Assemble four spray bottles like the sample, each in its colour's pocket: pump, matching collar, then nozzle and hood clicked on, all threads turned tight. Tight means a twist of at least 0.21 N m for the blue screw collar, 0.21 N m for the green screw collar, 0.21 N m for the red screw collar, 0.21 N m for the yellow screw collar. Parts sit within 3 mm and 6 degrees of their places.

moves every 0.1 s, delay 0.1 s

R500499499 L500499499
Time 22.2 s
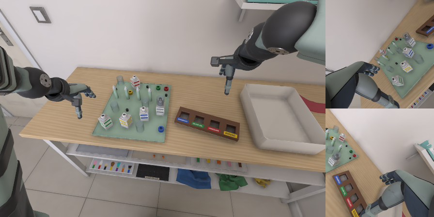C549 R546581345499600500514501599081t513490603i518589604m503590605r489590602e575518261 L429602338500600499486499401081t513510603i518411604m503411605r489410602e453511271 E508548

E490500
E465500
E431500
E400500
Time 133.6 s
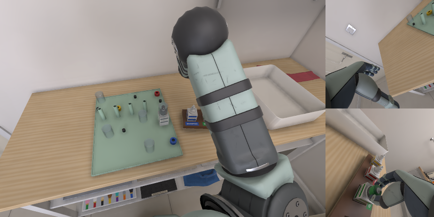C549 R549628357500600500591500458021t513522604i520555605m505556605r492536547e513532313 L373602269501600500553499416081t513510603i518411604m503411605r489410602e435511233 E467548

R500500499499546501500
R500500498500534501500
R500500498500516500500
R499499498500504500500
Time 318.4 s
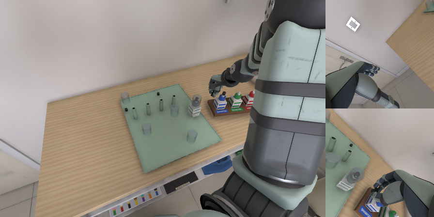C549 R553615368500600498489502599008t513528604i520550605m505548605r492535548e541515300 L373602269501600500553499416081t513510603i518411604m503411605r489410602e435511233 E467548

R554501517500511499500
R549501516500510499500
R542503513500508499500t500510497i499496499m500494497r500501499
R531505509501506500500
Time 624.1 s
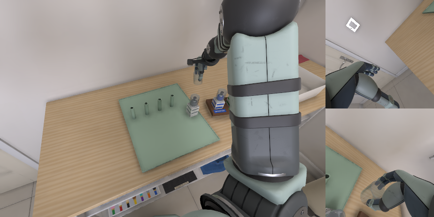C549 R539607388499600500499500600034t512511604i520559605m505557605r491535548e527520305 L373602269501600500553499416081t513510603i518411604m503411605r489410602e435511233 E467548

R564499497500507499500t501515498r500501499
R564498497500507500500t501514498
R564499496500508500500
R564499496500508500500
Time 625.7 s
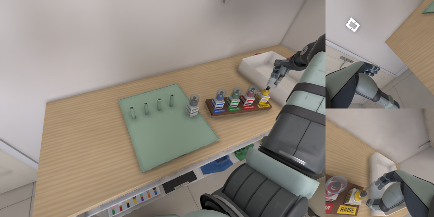C549 R622609385500600500531500595034t513511604i520559605m505557605r491536547e575536309 L373602269501600500553499416081t513510603i518411604m503411605r489410602e434511233 E467548

hold
hold
hold
R498499498
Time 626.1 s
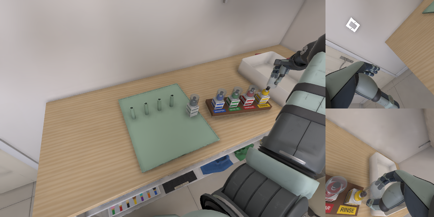C549 R622609386500600500531500595034t513511604i520559605m505557605r491536547e575536309 L373602269501600500554499416081t513510603i518411604m503411605r489410602e434511233 E467548

hold
R499498498
hold
hold
hold
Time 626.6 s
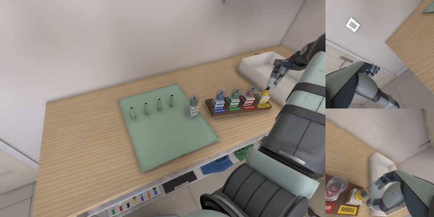C549 R622609385500600500531500595034t513511604i520559605m505557605r491536547e575536309 L373602269501600500554499416081t513510603i518411604m503411605r489410602e434511233 E467548

R499503501501500501500
R499508502502499502500
R500515501
R500520500
R499522499
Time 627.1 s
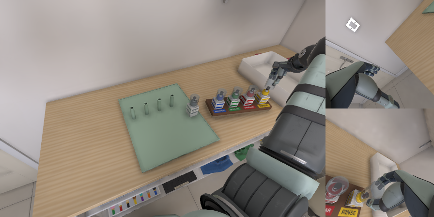C549 R622613386498600502530499595034t513511604i520559605m505557605r491536547e576538309 L373602269501600500554499416081t513510603i518411604m503411605r489410602e434511233 E467548

R499521499
R500517499
R500512499
hold
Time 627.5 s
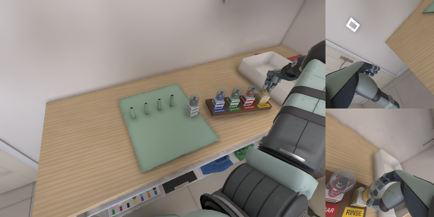C549 R622622386498600502530499595034t513511604i520559605m505557605r491536547e578543311 L373602269501600500553499416081t513510603i518411604m503411605r489410602e434511233 E467548

R499500498
R499499498
hold
hold
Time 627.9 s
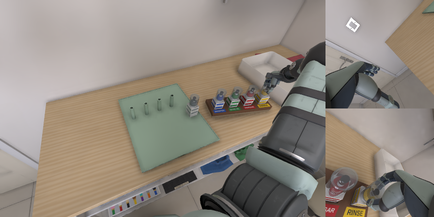C549 R622624386498600502530499595034t513511604i520559605m505557605r491536547e578543312 L373602269501600500554499416081t513510603i518411604m503411605r489410602e434511233 E467548

Rt500510499i499495499m500495499
R500499499500501500500t500504500i500498500m500498500
Rt500499500i500501500m500501500
hold
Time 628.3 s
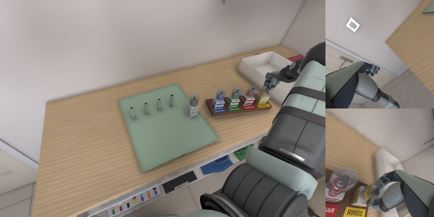C549 R622624387498600502531499595036t512510605i520559605m506558606r491536547e578544312 L373602269501600500554499416081t513510603i518411604m503411605r489410602e434511233 E467548

R499498498t500499500i500501500
R499497498i500501500m500501500
R500489498t500497500i500503500m500503500
R500481498501499500500t500495500i500509500m500509500r500499502
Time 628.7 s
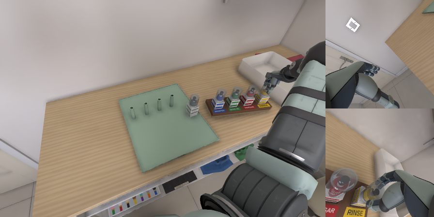C549 R622624386498600502531499595039t512509605i520561605m506559606r491536547e578543312 L373602269501600500554499416081t513510603i518411604m503411605r489410602e434511233 E467548

R500477498505498500500t500493500i500512500m500514500r500498505
R500479496510498499500r500498506e498489493
R501484495514497499500t500498500r500498506e498491494
R500488495516496499500t500501500r500499504e501495496
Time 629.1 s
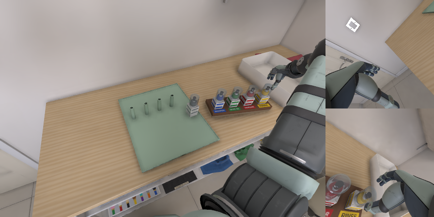C549 R622615386499599512528489595058t512502605i520572605m506572606r491534552e577538309 L373602269501600500554499416081t513510603i518411604m503411605r489410602e434511233 E467548

R500492494515496500500t500503500e503499497
R500496492512496500500e503502499
R500499494507498500500r500500501e502503501
R500499497
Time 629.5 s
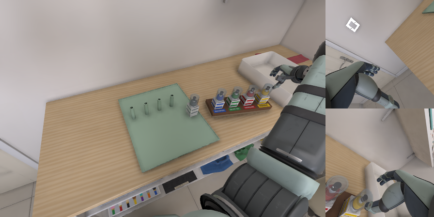C549 R622612385498595531523470593056t512505605i520573605m506574606r491534555e577537308 L373602269501600500554499416081t513510603i518411604m503411605r489410602e434511233 E467548

hold
hold
Rt504502500i500503500
Rt526516499i500513498m500509500r500500506
Rt544537489i501533489m499528498r499507528
